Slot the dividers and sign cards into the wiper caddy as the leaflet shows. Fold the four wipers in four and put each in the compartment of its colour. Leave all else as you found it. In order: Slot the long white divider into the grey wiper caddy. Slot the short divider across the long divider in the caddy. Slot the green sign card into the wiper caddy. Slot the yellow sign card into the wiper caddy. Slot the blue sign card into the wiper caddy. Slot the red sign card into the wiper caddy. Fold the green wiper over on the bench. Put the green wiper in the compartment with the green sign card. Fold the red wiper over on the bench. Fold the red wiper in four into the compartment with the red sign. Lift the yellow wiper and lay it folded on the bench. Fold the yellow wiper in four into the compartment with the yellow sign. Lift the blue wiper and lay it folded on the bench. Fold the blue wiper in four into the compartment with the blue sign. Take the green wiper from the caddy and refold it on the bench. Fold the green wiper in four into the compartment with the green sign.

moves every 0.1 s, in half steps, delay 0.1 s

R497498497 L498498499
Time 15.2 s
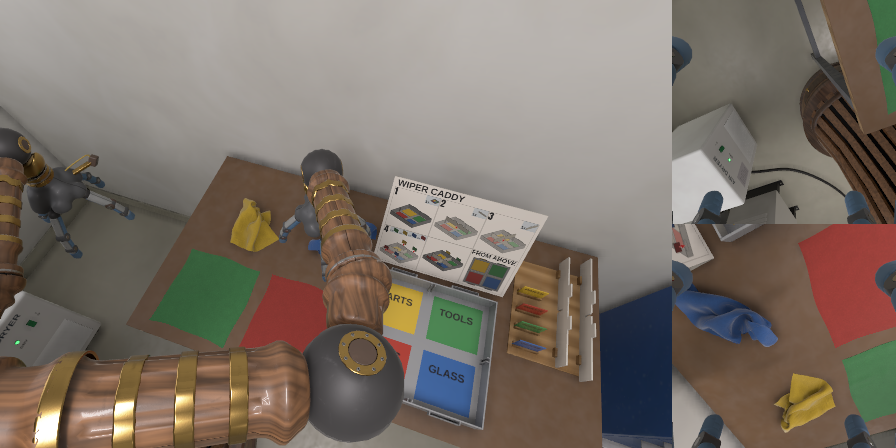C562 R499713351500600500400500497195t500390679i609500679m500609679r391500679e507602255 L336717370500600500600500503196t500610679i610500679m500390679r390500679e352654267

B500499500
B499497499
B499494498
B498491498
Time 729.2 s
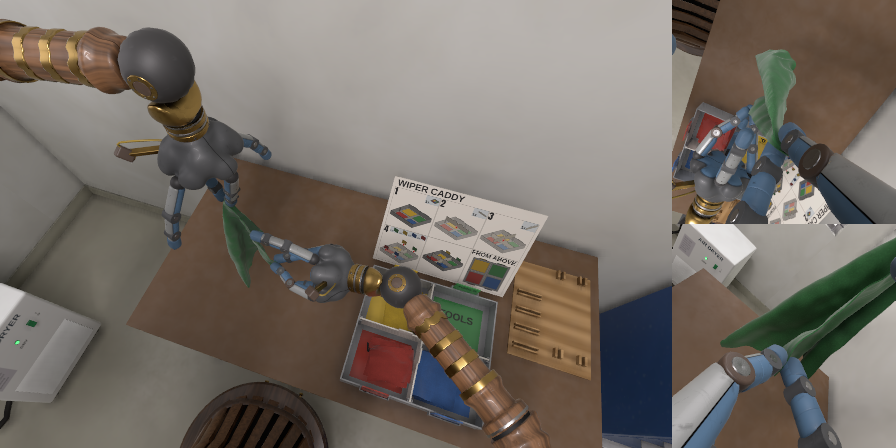C562 R474695325411532531533501594000t500490682i620500675m501508683r380500675e583654211 L453646339500600501418500557000t500507682i620500674m497488684r379500674e350586354

R503500495497500495500r499500500 L490510494500486500500
R503502495497500495500 L490510494500484500500e498498499
R503502493496502493500i501500500 L488508494500484500500
R503500493496502493500 L488508494500484500500
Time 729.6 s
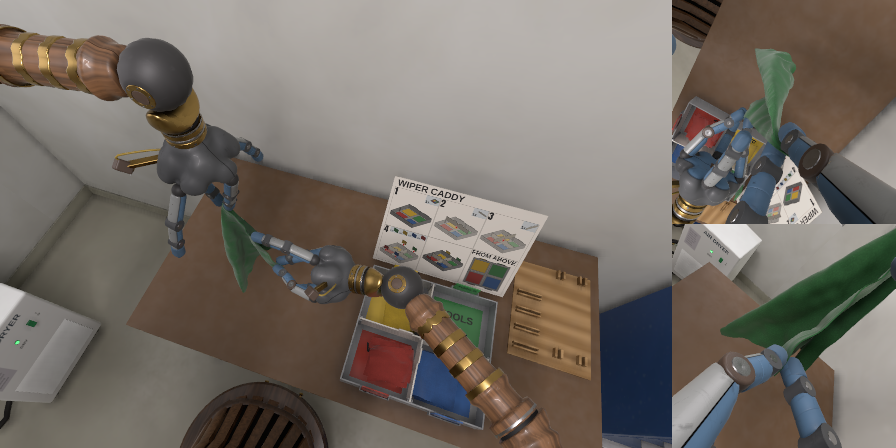C562 R475696324412537531534502594000t500491682i620500675m501508683r379500675e586649212 L451649339500600501412500547000t500507682i620500674m497488684r379500674e348586354

R503500493496502493500 L490510492500484500500
R503502493496502493500 L490510492500484500500
R503500493496502493500 L488510494500484500500
R504500491496500493500e514466515 L488510494500484500500
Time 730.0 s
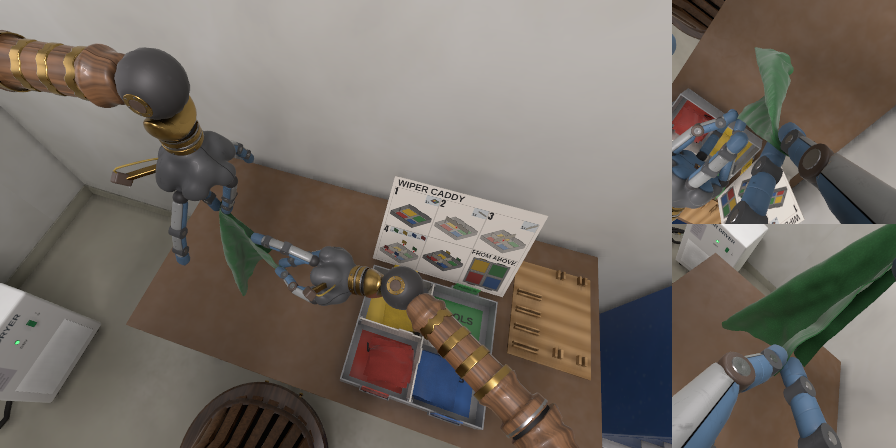C562 R477697323415542531536503593000t500491682i621500675m501508683r379500675e589643214 L449651337500600501406500535000t500507682i620500674m497488684r379500674e346587354

R504500493496500493500 L488510493500482498500
R503498493496502491500 L488510493500482498500
R502498491496502491500 L488510494500484500500
R503498493496502491500 L488510494500484500500
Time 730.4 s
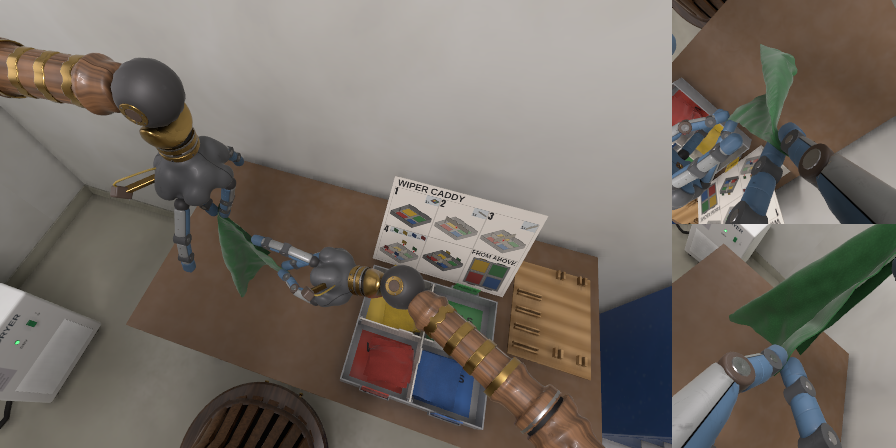C562 R478697322418549531537504593000t500491682i621500675m501508683r379500675e592634217 L447654336500600500402500522000t500507682i620500674m497488684r379500674e344589353

R504498493496502491500 L488512493500482500500
R504496493496502491500 L488512493500482500500e491498498
R503498493496502491500 L488512493500482500500e491498498
R503498493496502491500 L488510493500482500500
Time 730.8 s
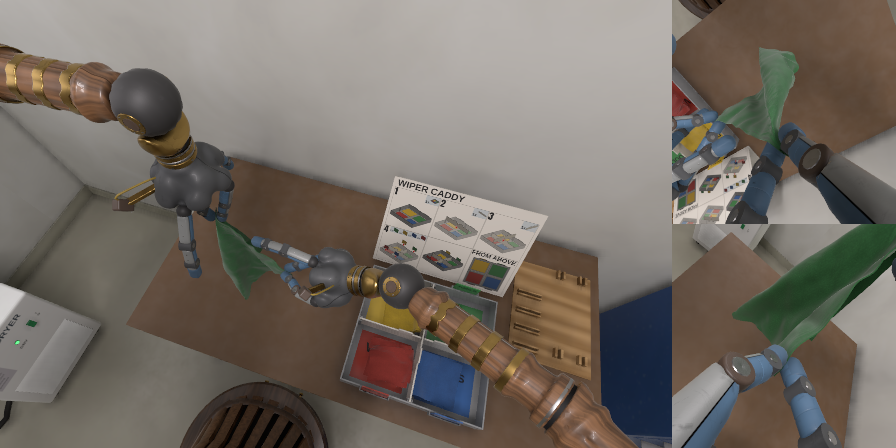C562 R480697321422555530539504592000t500491682i621500675m501508683r379500675e595624222 L445657335500600500400500508000t500507682i620500674m497488684r379500674e342589353

R502496491496502491500 L488510493500482500500
R502494491494502491500 L488512493500482500500
R502494491493502489500 L486512493500482500500
R503494493495502489500e501436539 L488512493500482500500
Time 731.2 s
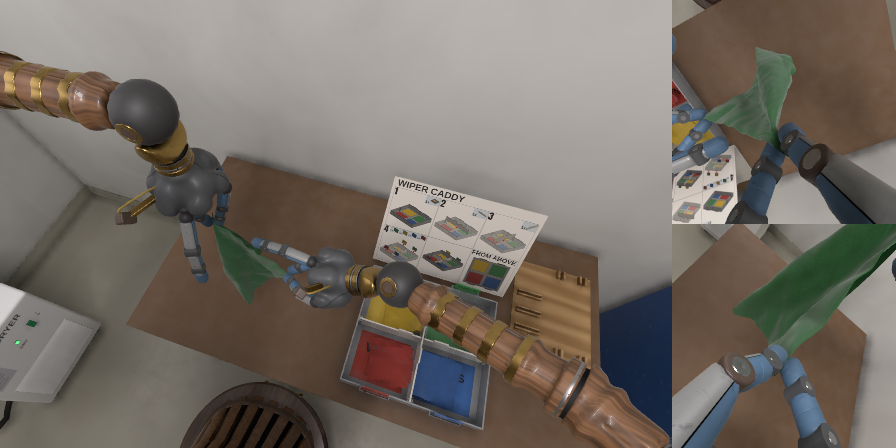C562 R481697319427562529541505591000t500491682i621500675m501508683r379500675e596611228 L443660334500600500400500493000t500507682i620500674m498488684r379500674e340590352

R503494493496502491500 L488512493500484500500
R500494492496502491500 L488512493500484500500
R500494492495502489500 L488512493500482498500
R500494492493502489500 L488512493500482498500
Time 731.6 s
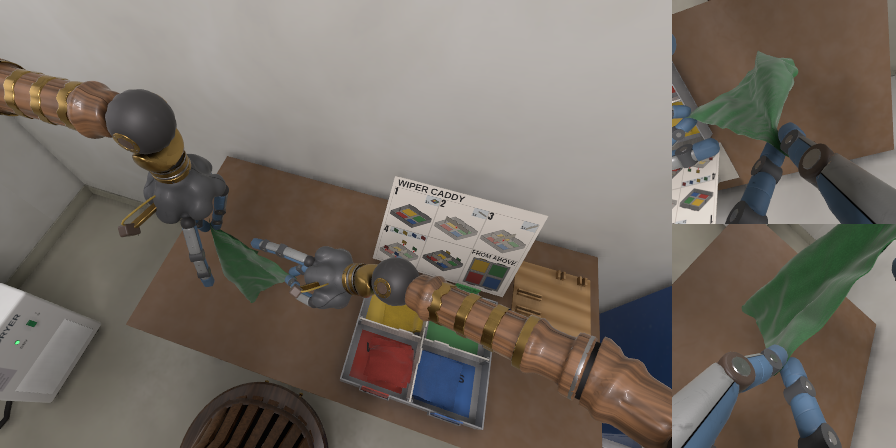C562 R482696318433568528543505590000t500491682i621500675m501508683r379500675e595596235 L441663333500600500402500480000t500507682i620500674m498488684r379500674e338592352

R500492492493502489500e484434545 L486512493500482500500
R500490492495502489500e480430546 L488512493500484500500
R498492490495502489500e482444537 L488512493502484500500
R498492490496502491500e484466526 L488512493500484500500
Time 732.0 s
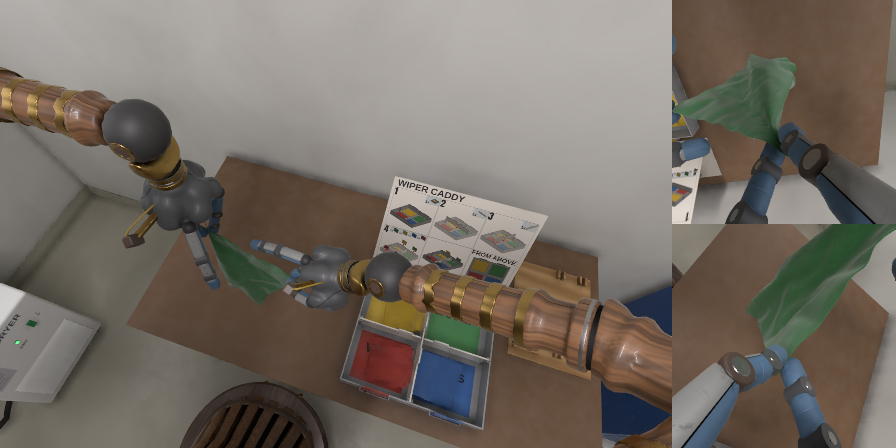C562 R483695316439575526545505589000t500491682i621500675m501508683r379500675e591581244 L439666332500600500406500467000t500507682i620500674m498488684r379500674e336593351

R499494494496502493500e493482514 L493506496500490500500
L497500497
hold
hold
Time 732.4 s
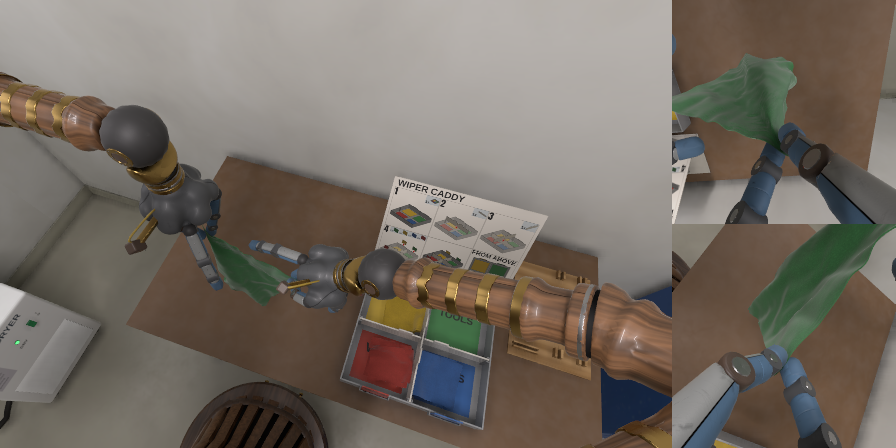C562 R483694316442577525546505589000t500491682i621500675m501508683r379500675e590578245 L438667331500600500407500463000t500507682i620500674m498488684r379500674e336594351

hold
hold
hold
hold
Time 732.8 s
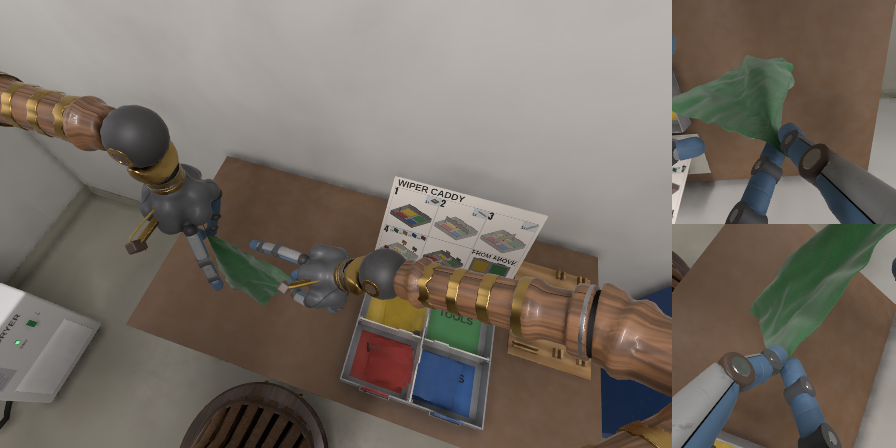C562 R483694316442577525546505589000t500491682i621500675m501508683r379500675e590578245 L438667331500600500407500463000t500506682i620500674m498488684r379500674e336594351

hold
R496496493497500497500 L495504495500492500500
R498492490496502491500e491484514 L490510492500486500500
R496488491495502489500e493486512 L486514493500484500500
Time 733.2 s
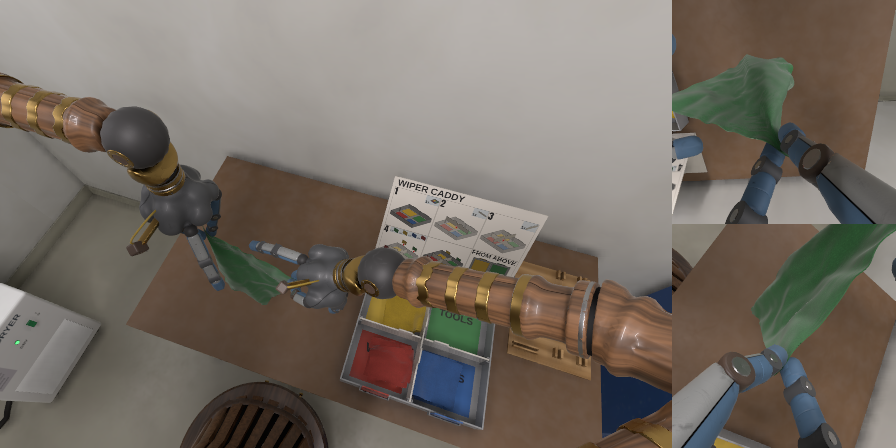C562 R484694315444579524546505588000t500491682i621500675m501508683r379500675e589576247 L438668331500600500409500458000t500506682i620500674m498488684r379500674e335594351

R494488491493502489500e494488512 L486514493500484500500
R496490491493502489500 L488512493500484500500
R496490491495502489500 L490510492500484500500
R496490491495502489500e490486517 L490512492500484500500
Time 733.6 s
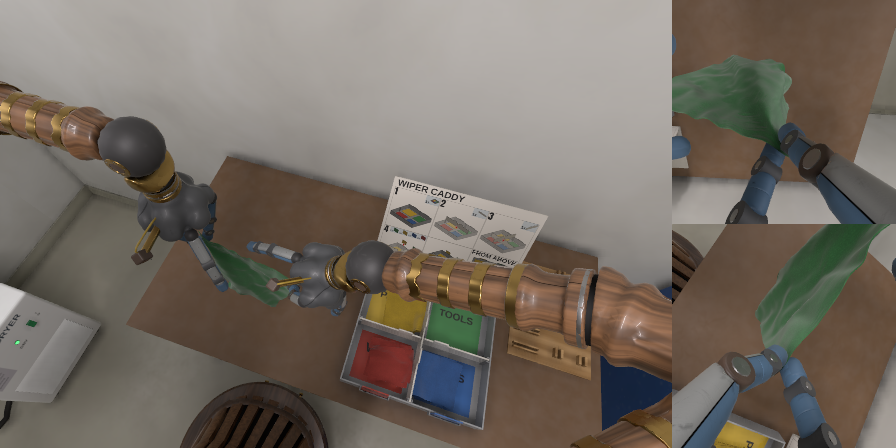C562 R484691314451585522548505587000t500491682i621500675m501508683r379500675e587572249 L435671330500600500415500447000t500506682i620500674m498488684r379500674e333596350

R496488491496502491500e493494512 L490512492502486500500
R496486491496502491500e497498507 L490512492502486500500
R495486489493502489500e493498514 L490512492500486498500
R493486489493502489500 L488512493500486498500
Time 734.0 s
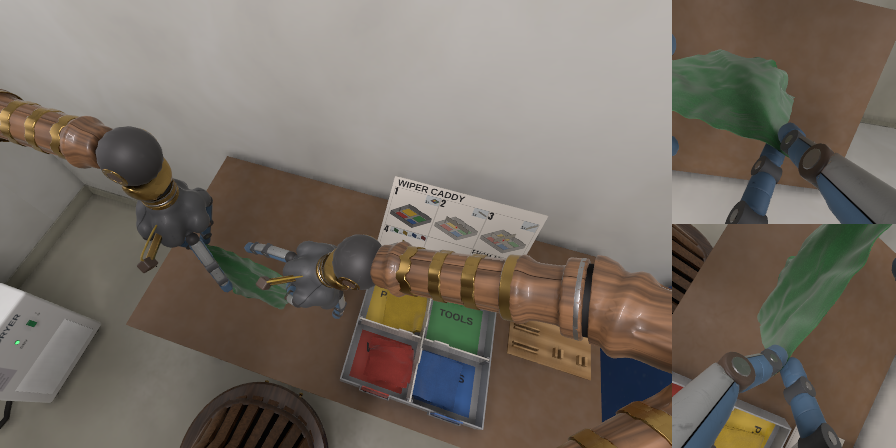C562 R483689312458589519550505586000t500491682i621500675m501508683r379500675e586570250 L433674328500600500422501437000t500506682i620500674m498488684r379500674e331598350

R492484492495502489500 L488512493500486500500
R490482492496502491500e486486520 L488512493500488500500e496502499
R492480492494502491500e491496514 L488510494500488500500
R494472491494502491500e497502507 L490510492500488500500
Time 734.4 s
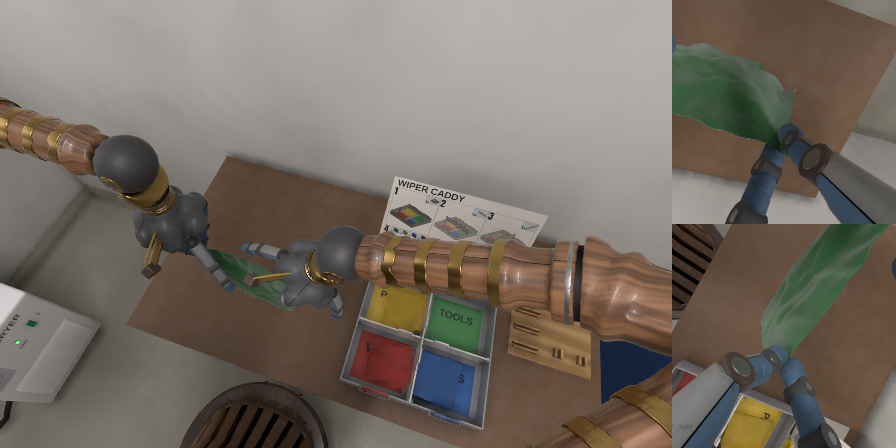C562 R482685310466593516552505585000t500491682i621500675m501508683r379500675e584567254 L431677327500600500429501430000t500506682i620500674m498488684r379500674e329599349

R494466491495502489500e499506506 L492512492500490500500
R492476492496502491500e497510513 L490512492500490500500
R492488492496502491500e492510520 L490510492500490500500
R490500494496502491500 L490510494500490500500
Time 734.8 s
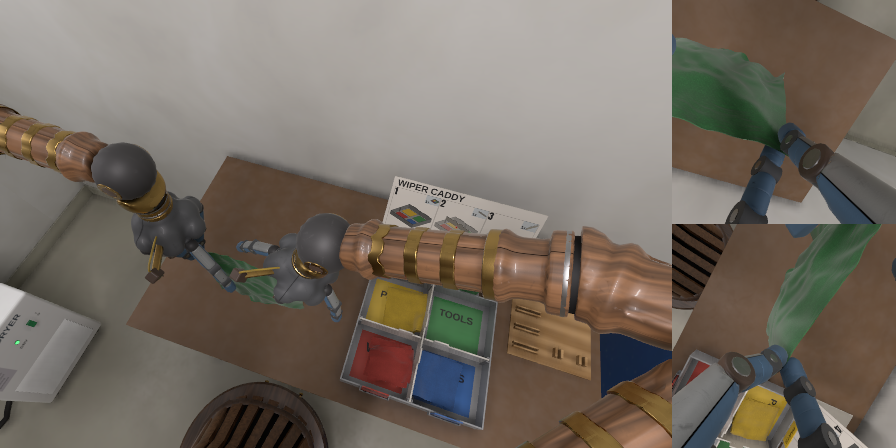C562 R481680309473595513554504584000t500491682i621500675m501508683r379500675e583568256 L429680326500600500435500424000t500506682i620500674m498488684r379500674e327601348

R490508494496502491500 L490512494500490500500
R492510494494502491500 L490512492500492500500
R490510494496502491500 L490510492500494500500
R490510492496502491500 L492508494
